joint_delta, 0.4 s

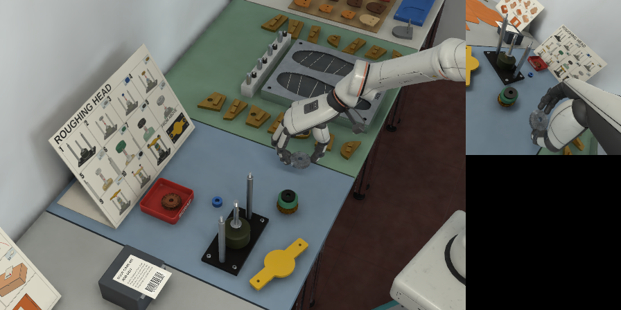R joints 8 11 122 46 39 -103, 579 43 91, 1 0 -100, 76 65 1, 50, tips 22 29 177, 34 101 178, 9 100 178, -15 60 80, -31 60 72. Torso joints 473. Base. Camera -92 1006 1350, 47 -49 -73, -72 -69 0

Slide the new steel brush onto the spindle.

R473436445343602626485t500509498i500496499m500497499r500500500l501500501 B500500500
